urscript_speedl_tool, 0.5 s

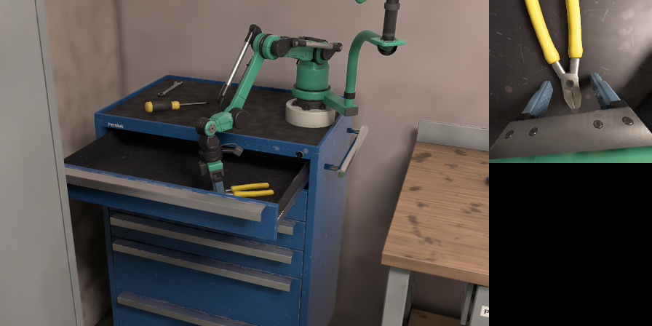R -56 676 1335, 17 98 4, 23 0 -97, 57. Camera 1543, 1 41 91, 100 -1 0

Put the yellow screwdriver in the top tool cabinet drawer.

speedl(in_tool([0.006, 0.000, -0.035, 0.00, 0.00, 0.00]), a=5)
rq_move(52)
